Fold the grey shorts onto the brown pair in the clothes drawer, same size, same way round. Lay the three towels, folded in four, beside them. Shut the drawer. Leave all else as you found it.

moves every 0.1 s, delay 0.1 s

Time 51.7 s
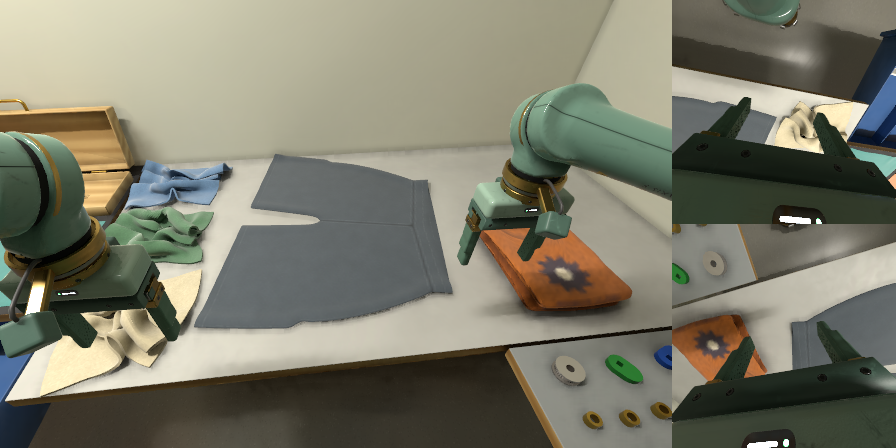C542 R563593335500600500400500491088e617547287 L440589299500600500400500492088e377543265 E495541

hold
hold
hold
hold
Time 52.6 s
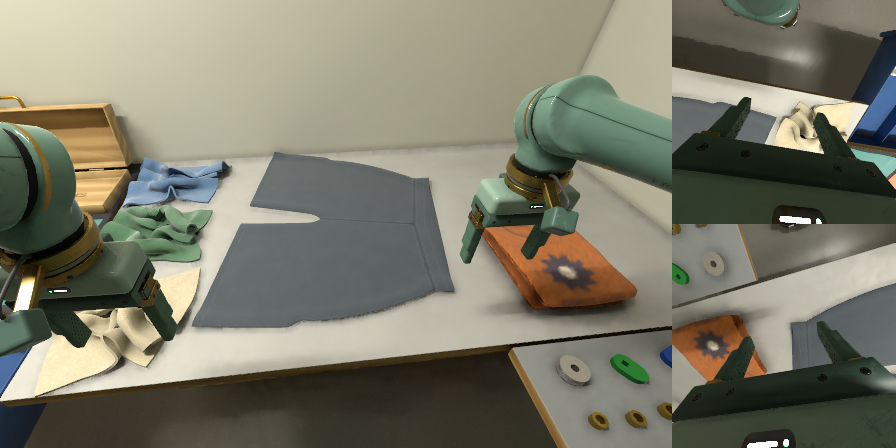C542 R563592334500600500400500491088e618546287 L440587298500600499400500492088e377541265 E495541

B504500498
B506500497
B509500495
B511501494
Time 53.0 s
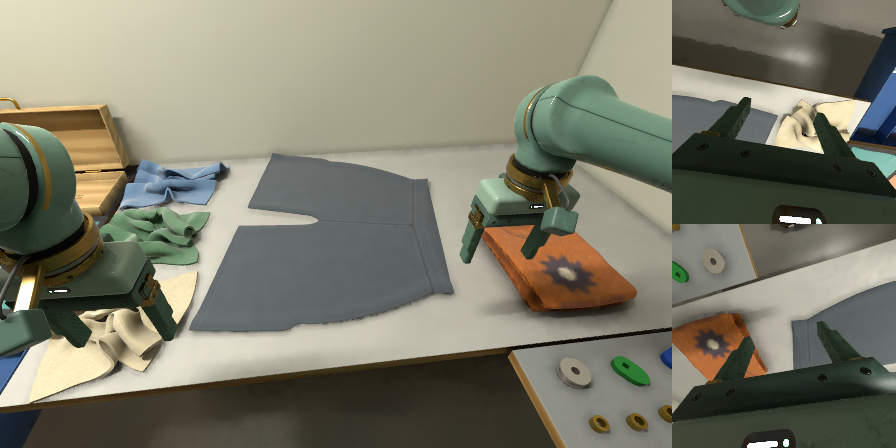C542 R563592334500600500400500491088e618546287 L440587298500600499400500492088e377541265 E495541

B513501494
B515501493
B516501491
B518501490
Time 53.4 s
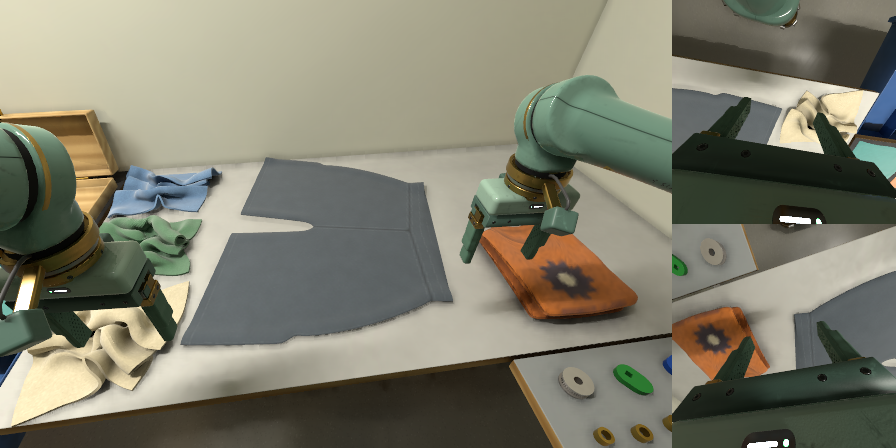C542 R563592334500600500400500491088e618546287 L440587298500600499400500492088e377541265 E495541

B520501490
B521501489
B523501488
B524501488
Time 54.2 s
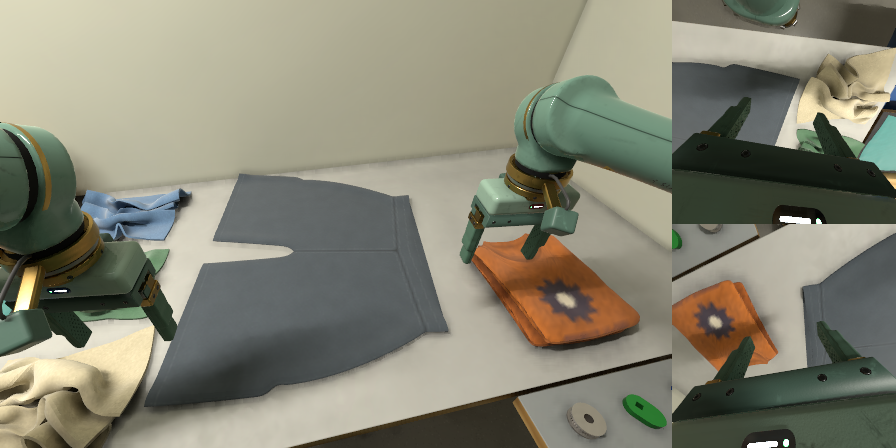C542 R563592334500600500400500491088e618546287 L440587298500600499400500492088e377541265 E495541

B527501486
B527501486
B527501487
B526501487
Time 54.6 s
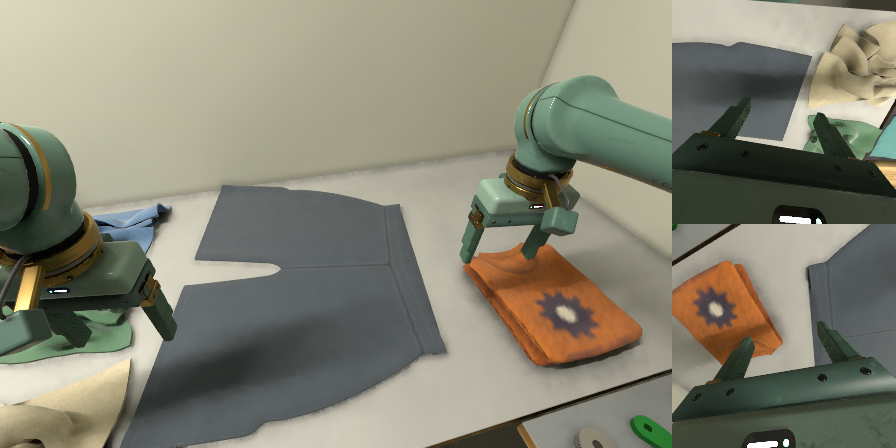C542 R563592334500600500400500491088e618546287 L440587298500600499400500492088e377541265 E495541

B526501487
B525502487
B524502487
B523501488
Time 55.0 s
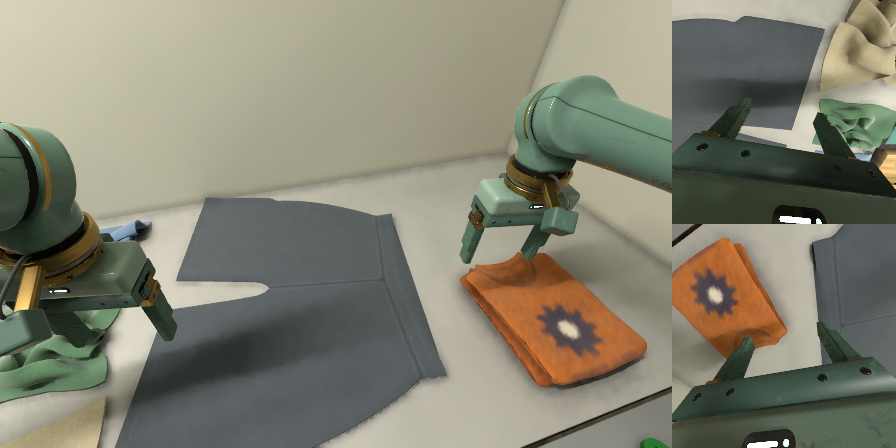C542 R563592334500600500400500491088e618546286 L440587298500600499400500492088e377541263 E495541

B521501489
B520501490
B519501490
B517501491
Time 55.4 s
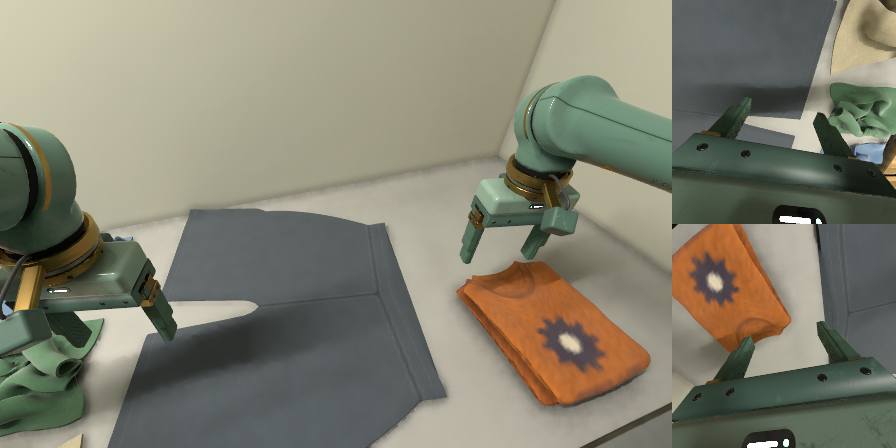C542 R563592334500600500400500491088e618546287 L440587298500600499400500492088e377541265 E495541

B515500492
B513500494
B511501495
B509501495
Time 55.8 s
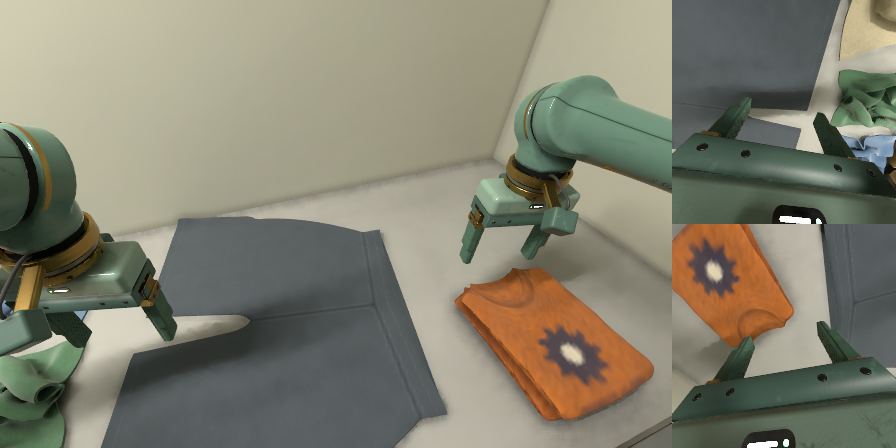C542 R563592334500600500400500491088e617546287 L440587298500600499400500492088e377541265 E495541

B507500496
B504500498
hold
hold
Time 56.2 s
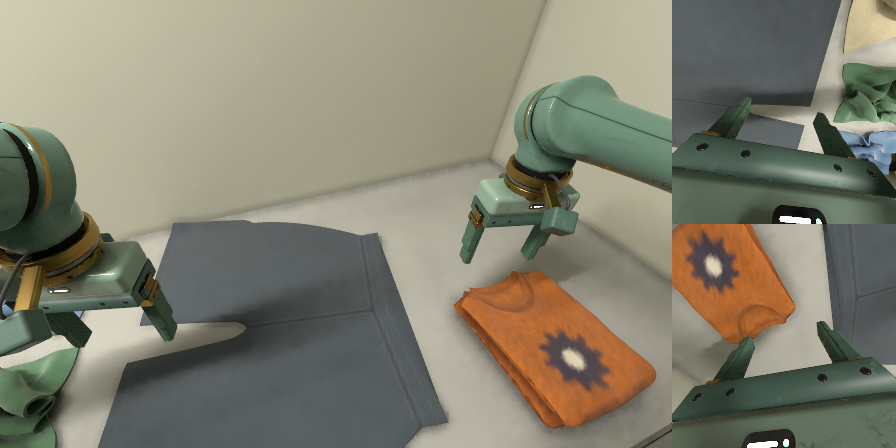C542 R563592334500600500400500491088e618546287 L440587298500600499400500492088e377541265 E495541

hold
hold
R488500510503500500497 L494502521504500501496
R476500520505499501490 L488504541508499501493
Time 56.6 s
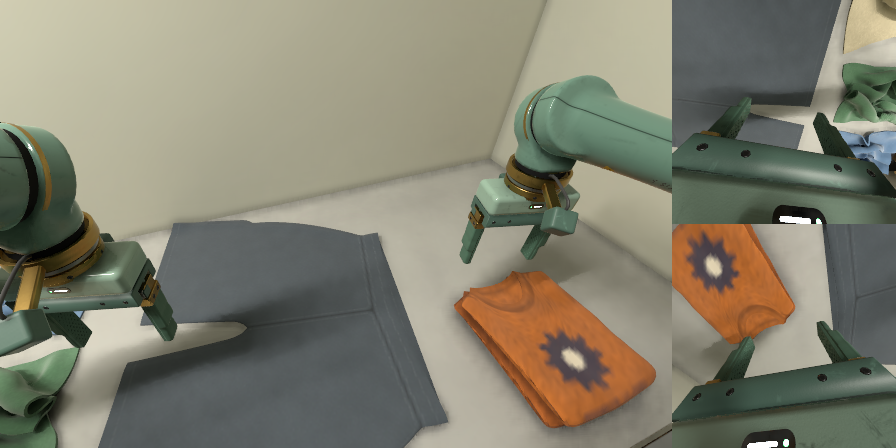C542 R559592337499600503400500491077e616546289 L438588304499600503400500491081e377542266 E495541

R470502525506498501496 L486506550509499501500
R471503526507499501500 L486507551509499501496
R472503525508499501500 L486507550510499501500
R471504524508499501493 L486508549511499501496
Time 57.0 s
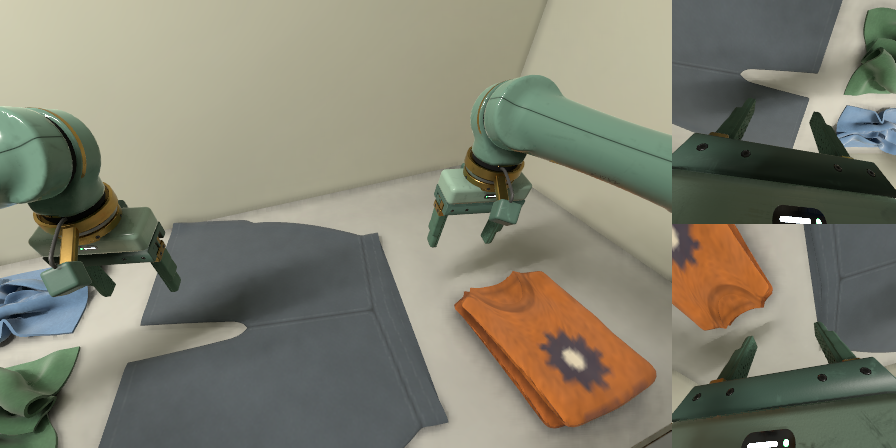C542 R548594346498599510401499490081e606549296 L433591323498599514401500490077e380547269 E495541

R471507524507499500500 L486510548510499501500
R472509525507499501496 L487512549510499502497
R473511524508498501500 L487513549511499502500
R474512523508498501496 L487514548511499501496
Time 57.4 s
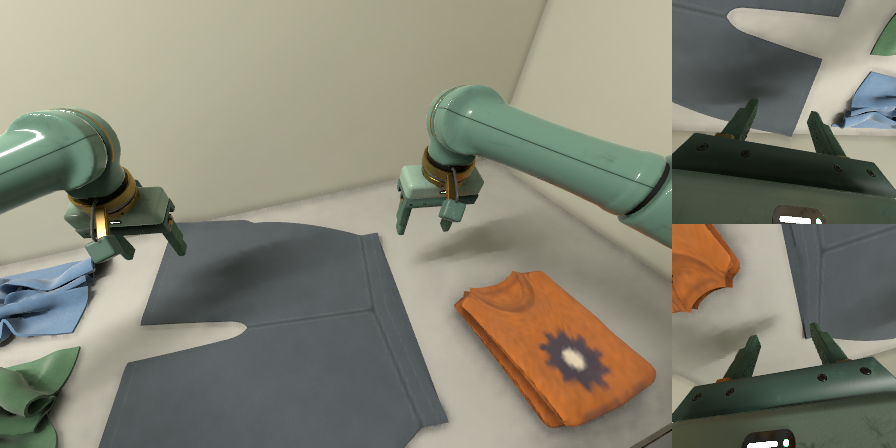C542 R536598357497598520401499488070e595553302 L427596344496596527401499488070e385553273 E495541

R474515523507499501500 L487516547511499501500
R476517522507499501497 L487519546510499501496
R478520521508499501500 L488522545510499502500
R479523520508499501496 L489523543511499502497
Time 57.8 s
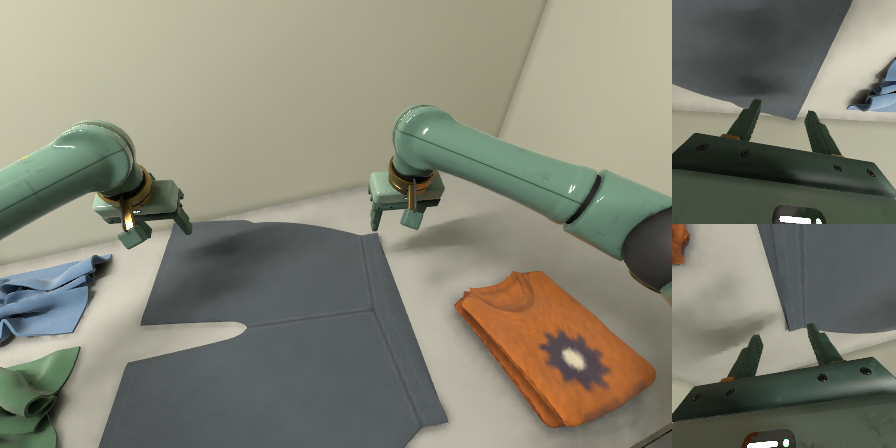C542 R526605366496596529401500486063e584559305 L422605364494592539401499486062e392560279 E495541

R481525518507499501500 L489525541511499501500
R483528517507498501496 L489528540511499501496
R486530515508498501500 L490532537511499502500
R490529512507499501500 L492531532510499502500
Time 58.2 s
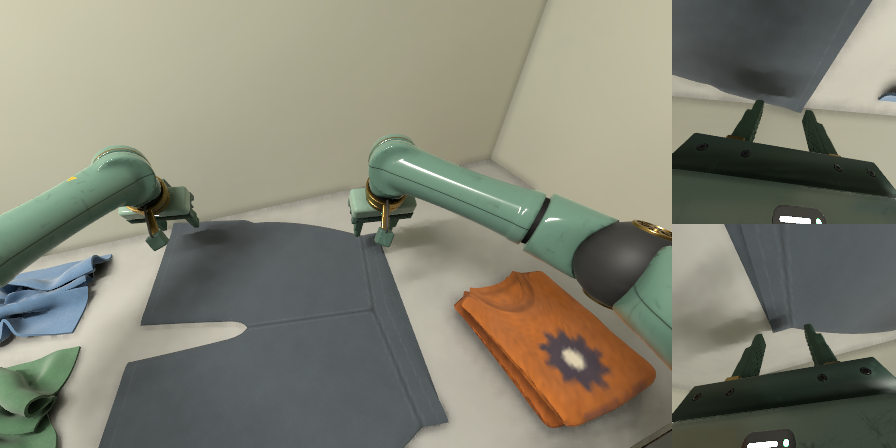C542 R518618374494592538401500484055e576566305 L417617382492585551401500485055e402566284 E495541

R494518507505499501500 L496520519507499501500
R498506502 L499506507
R500500499501500500500
hold
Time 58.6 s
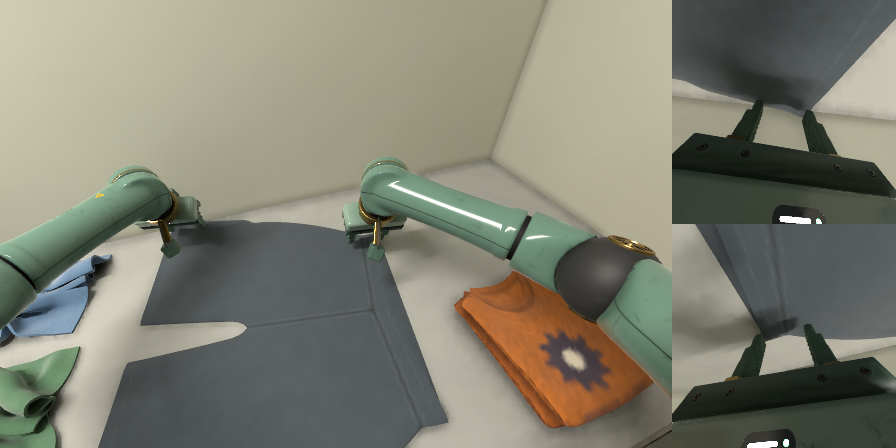C542 R517622376493591542401500484055e574569304 L416622387491582556401500484055e406569286 E495541

L500500500
R500504500 L499504501
R500508500 L499508502
R500510499 L499510502
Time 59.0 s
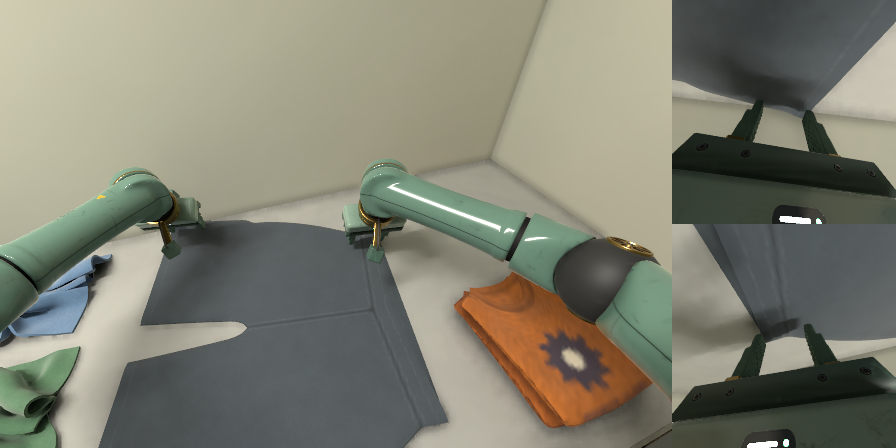C542 R517625376493591542401500484055e574569304 L415625388491582556401500484055e407569286 E495541

R500510499 L500510502
R500510499 L499510502
R500509500 L499509502
R500506500 L499507501
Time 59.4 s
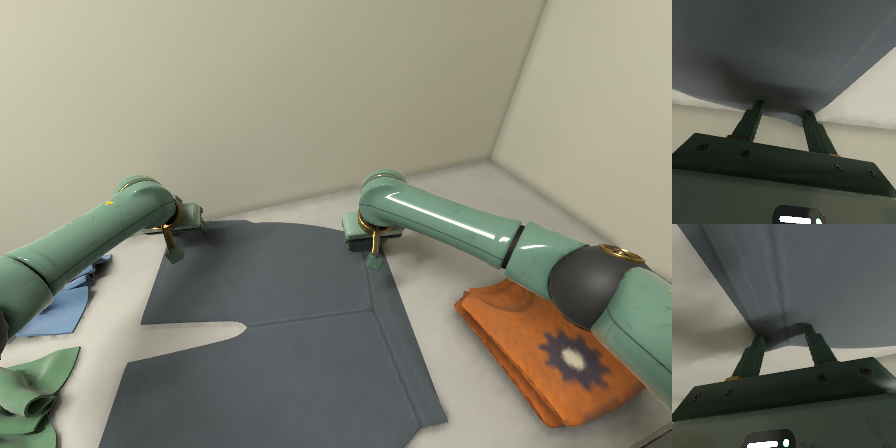C542 R517629376493591542401500484055e573571304 L415627389491582557401500484055e410571287 E495541

hold
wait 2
L499505500
L499503501
L499502501
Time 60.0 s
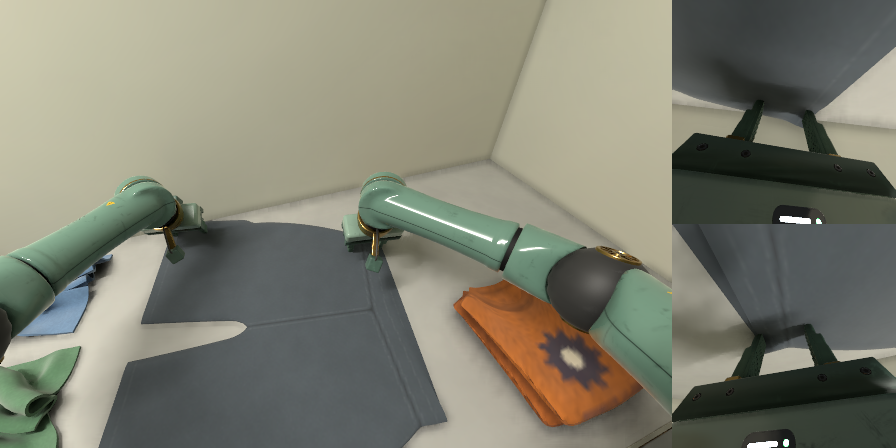C542 R517629376493590542401500484055e573572304 L415627389490582557401500484055e410570287 E495541

hold
hold
R500502500500500500494 L500502500500500500493
hold
hold
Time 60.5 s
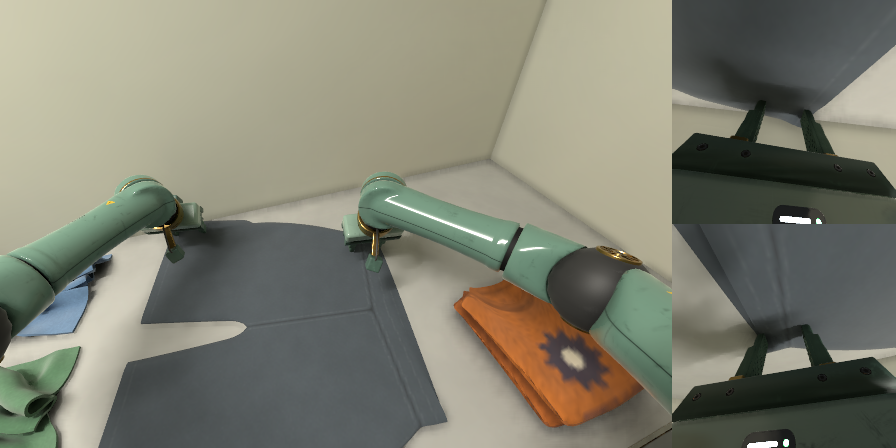C542 R517629376493590542401500484049e573572303 L415627389491582557401500484048e410570287 E495541

hold
R500502500500500500493 L499503500500500500494
hold
hold
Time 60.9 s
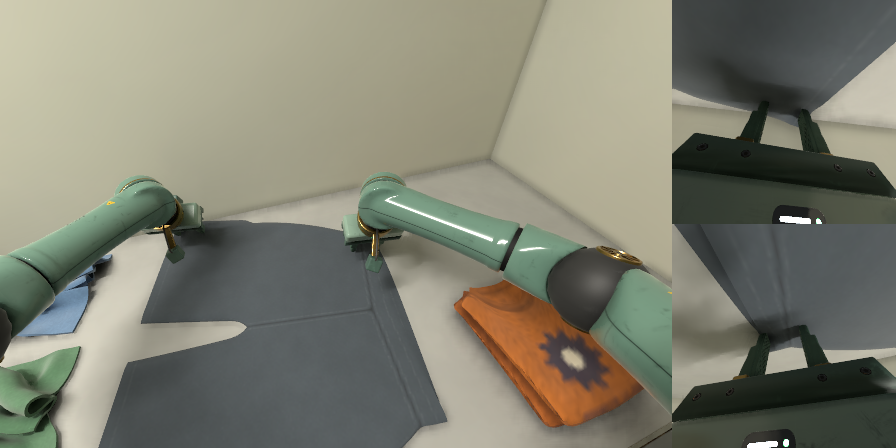C542 R517629376493590542401500484042e573572303 L415627389491581557401500484042e410571287 E495541

hold
R500502500499500500494 L499502500499499500494
hold
hold
hold
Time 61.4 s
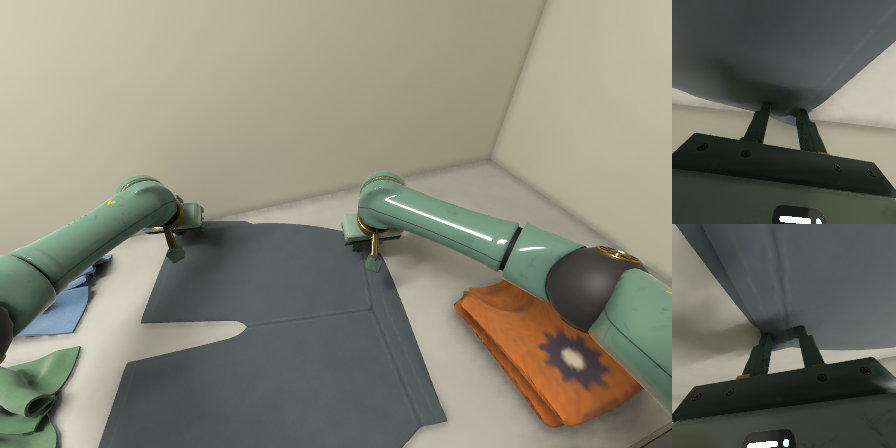C542 R517629376493591542401500484036e573572304 L415627389490582557401499484037e410570287 E495541

R500502500500500500494 L499502500500500500493
hold
hold
R501502500
R501502500500500501493 L499503499500500500494
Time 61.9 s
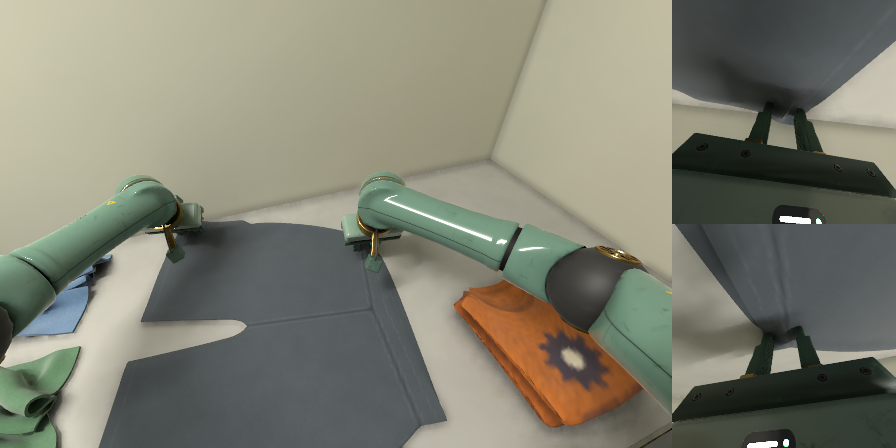C542 R516629376493590542401500483031e573572303 L415627389490582557401500484030e410570287 E495541

hold
hold
R501502500499500499494 L499503500499500500493
hold
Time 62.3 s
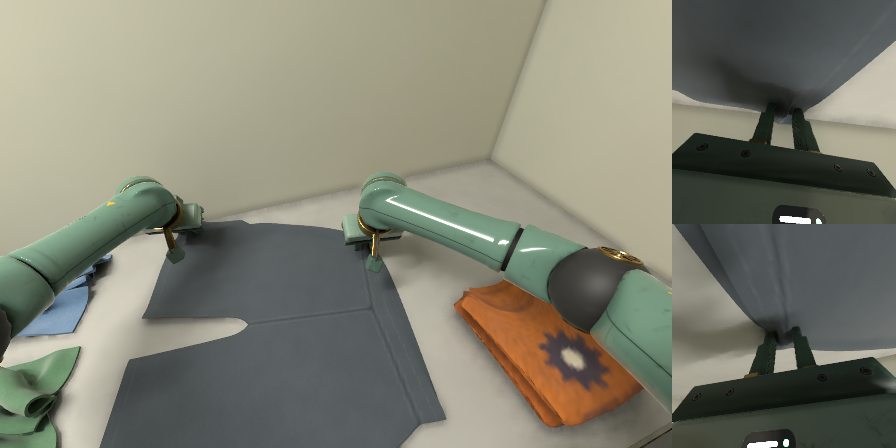C542 R516629376492590542401499483018e573572303 L415627389491581557401500484018e410571287 E495541

hold
R501502500500501500493 L498502499499499500494
hold
hold
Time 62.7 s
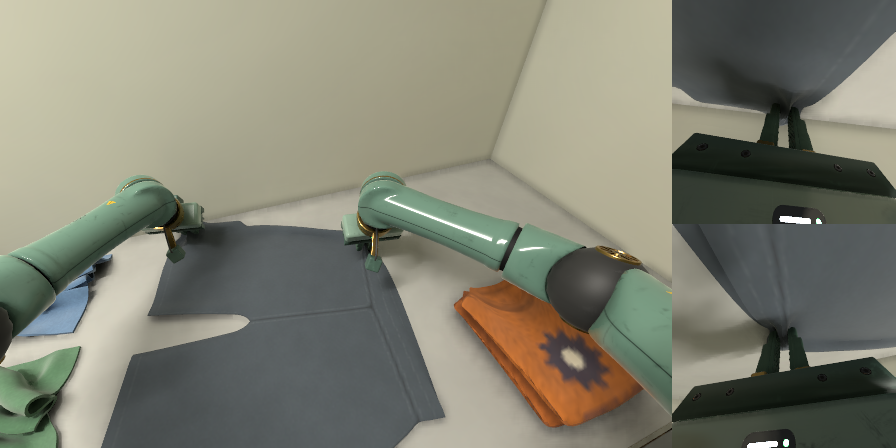C542 R516629376493590542401500484013e573572303 L416627389491582557401500484013e410570287 E495541

R502502500500500500495 L498503500500500500495
hold
hold
hold
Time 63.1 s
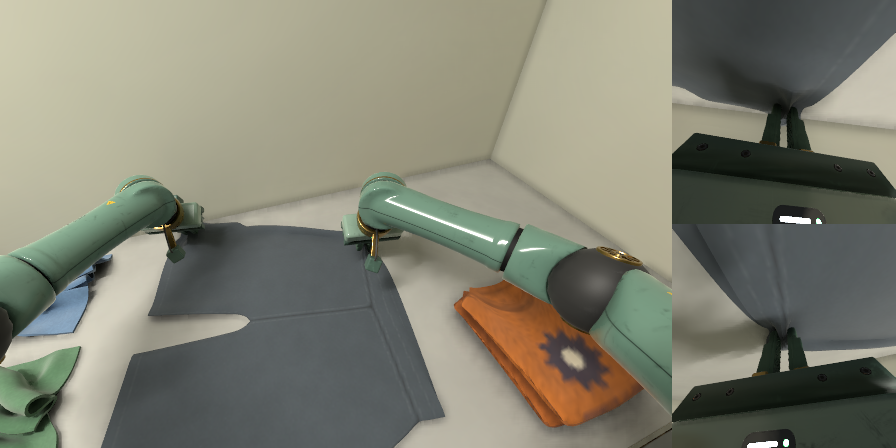C542 R516629376492590542401499484011e573572303 L416627389491582557401501484010e410570287 E495541

R503502500499500499494 L497502499499499501495
L497502499499499501495
L497503500
hold
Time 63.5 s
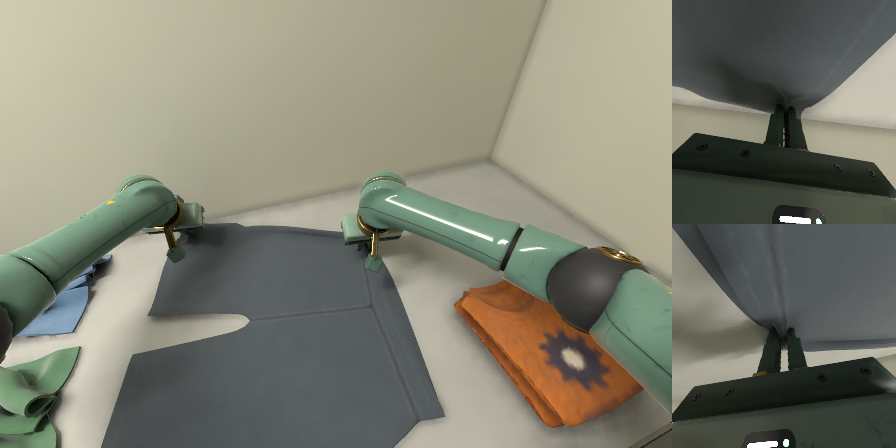C542 R516629376492590542401499483010e573572303 L416627389491582557401500484004e410570287 E495541

hold
L497502500500500500490
hold
hold
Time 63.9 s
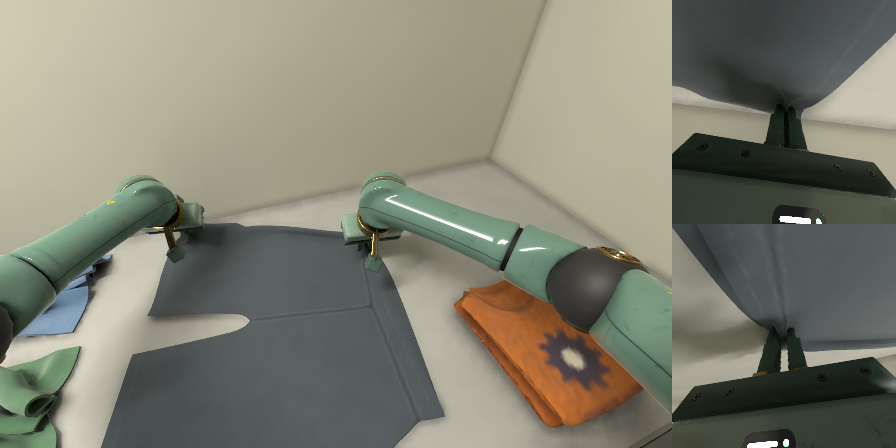C542 R516629376492590542401499483010e573572303 L416627389492582557401501484003e410570287 E495541

R503502501500501499500
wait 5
R501498497 L500498495
R499495493 L504494490
R497492491 L506490488
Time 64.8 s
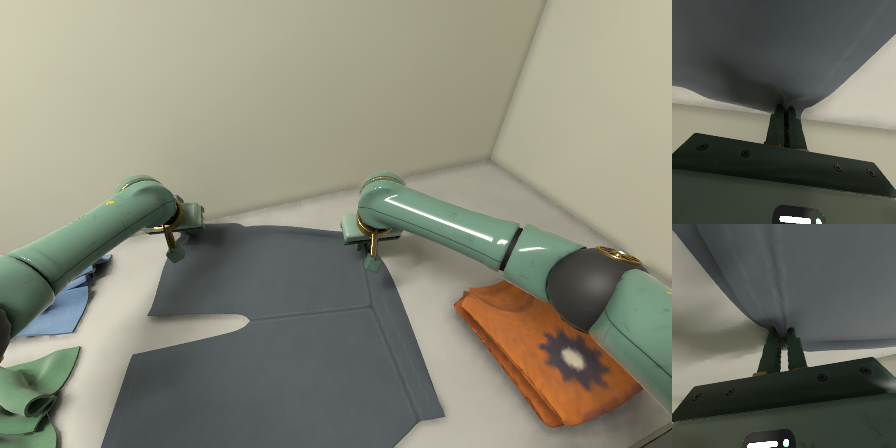C542 R516628375492590542401499484010e574571303 L417627387491582557401500484003e407571285 E495541

R496490490 L507488486
R498490489501500500500 L506485483501500501500
R500490488502500500500 L505482480
R502489487503500500500 L504480478501500500500
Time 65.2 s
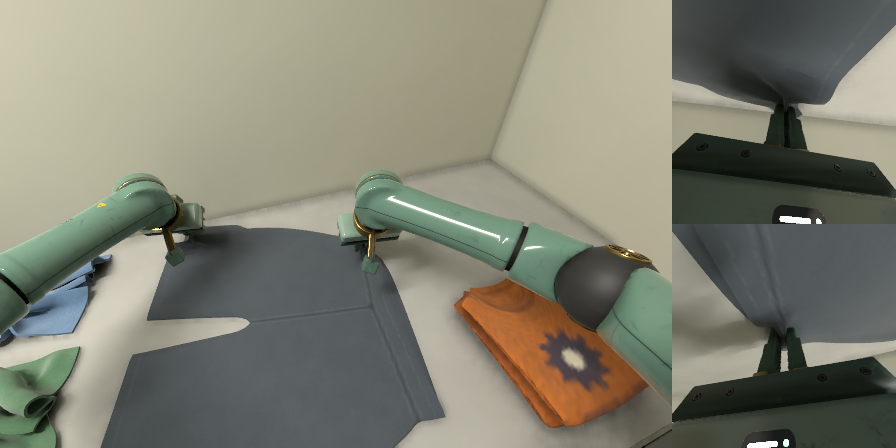C542 R515624371493590543401500484010e577571303 L419621381490581558401499484003e400570281 E495541

R502488486503500501500 L504479477502500500500
R503489487503500501500 L504479477502500500500e479492486
R502489487503500500500 L503479477502500500500
R502489487503500500500 L503480478
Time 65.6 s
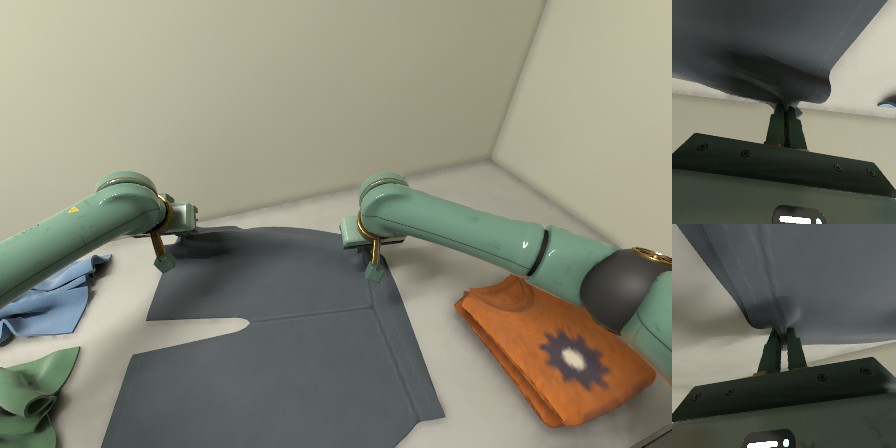C542 R516620365492588548401500484010e583570301 L421613372490579560401500484003e391568274 E495541

R502489487503500500500 L503480477502500500500
R502489487503500500500 L504479477
R502489487503500500500 L504479478502500500500
R502489487503500501500 L504479478502500500500
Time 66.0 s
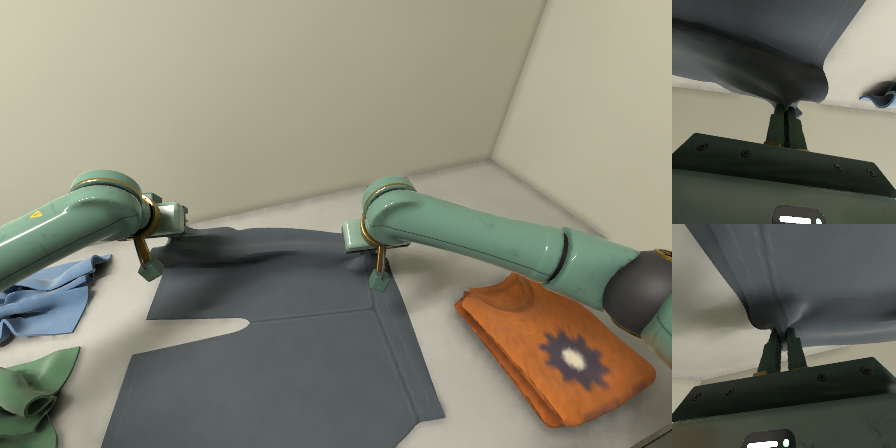C542 R516615360492585552401500484010e587570300 L423604362490578562401500484003e385565269 E495541

R503489487503500501500 L503479477502500500500
R502489487502500500500 L503479478502500501500
R502489487502500500500 L504480478
R502489487503500500500 L504480478502500500500
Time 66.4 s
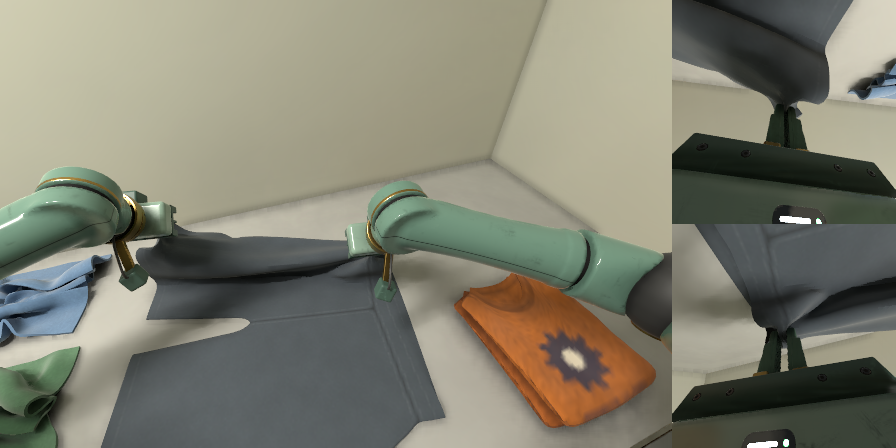C542 R517610354491583555401500484010e591569299 L424596353489575565401500484003e380562265 E495541

R502488487503500501500 L504479477502500500500
R502488487503500501500 L503479477502499500500
R502489487503500500500 L503479477502499500500
R502489487503500500500e506494500 L503479478502500501500
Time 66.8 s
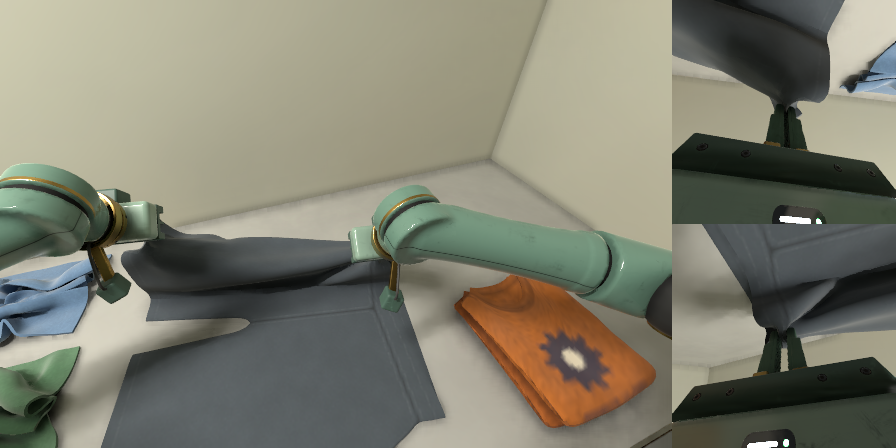C542 R518605348490580559401500484010e594568298 L426587343489573567401500483003e376559261 E495541

R502488487503500500500 L503479478
R502488487503500501500 L504480477502500500500
R502490488503500501500 L504481479502500500500
R502494492 L502487486
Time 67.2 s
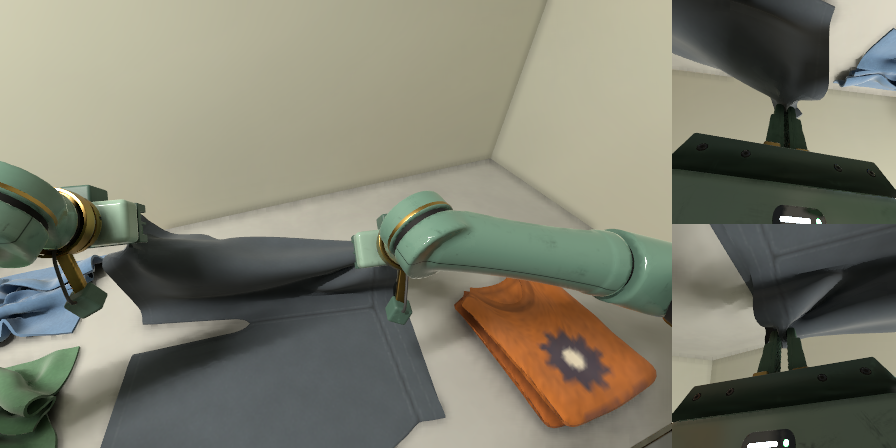C542 R519600342489577563401499483010e597566298 L428578332489571570401500484003e374554257 E495541

hold
R500500500
hold
hold
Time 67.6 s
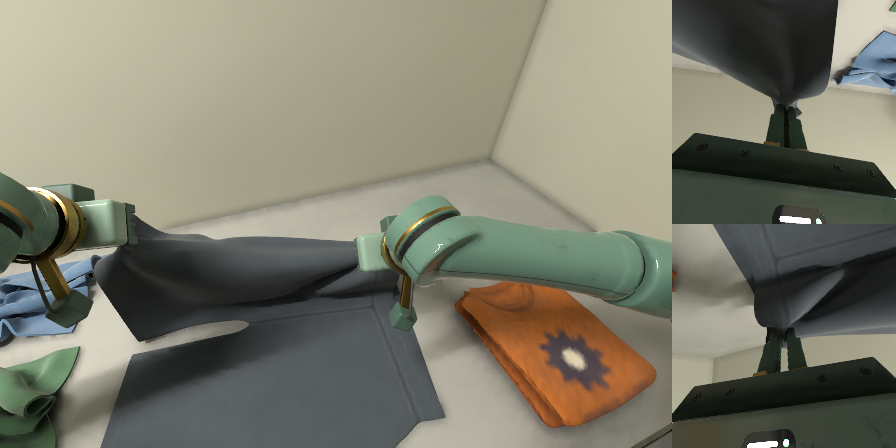C542 R519599342489577563401500483010e597566297 L428577331489571569401500484003e373554257 E495541

hold
L500499499
hold
L501498499
